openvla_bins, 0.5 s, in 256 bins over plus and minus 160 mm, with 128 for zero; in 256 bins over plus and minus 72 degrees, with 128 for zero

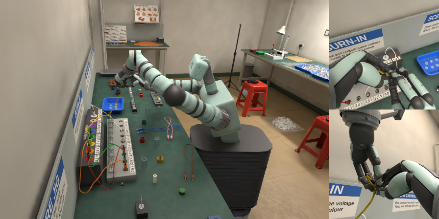R -222 -140 1217, -91 39 -10, -40 -92 2, 7, tips 11 26 105, 20 45 106, 5 45 106. L -225 -135 1204, 4 48 88, 92 -36 15, 6, tips 13 -30 104, 20 -49 105, 5 -48 106. Base. Camera 747, 5 -89 -45

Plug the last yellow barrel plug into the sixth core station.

128 128 128 128 128 128 53 127 111 132 131 143 130 129 144 131 128 128 128 128 128 128 0 128 128 128 128 129 128 128 128 128 128 128 128
